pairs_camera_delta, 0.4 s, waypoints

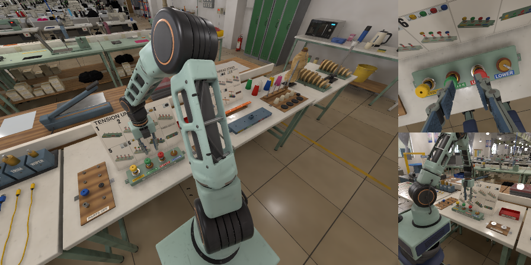R -248 82 722, -1 70 72, 83 -39 39, 41. Base. Camera 726, 0 -70 -71

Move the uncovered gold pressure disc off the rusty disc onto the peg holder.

position x=+80 y=-11 z=+49 rotation rx=-0.1 ry=+0.3 rz=-0.2 | base forward=+0 left=+0 turn_left=+0.0
